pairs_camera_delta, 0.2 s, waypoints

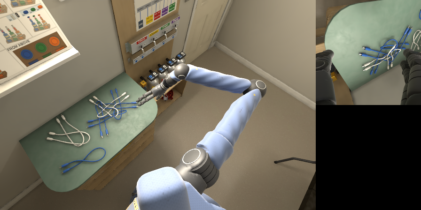R -64 -37 1139, -57 47 68, -69 19 -70, 152, tips 0 -92 177, 15 90 178, -15 90 178. Base. Camera 1950, 5 -48 -88

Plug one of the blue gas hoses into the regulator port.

position x=-26 y=+7 z=-3 rotation rx=-0.1 ry=-2.7 rz=-0.8 thumb thumb_x=+0 thumb_y=+0 thumb_z=+0 index index_x=+0 index_y=+0 index_z=+0 middle middle_x=+0 middle_y=+0 middle_z=+0 | base forward=+0 left=+0 turn_left=+0.0
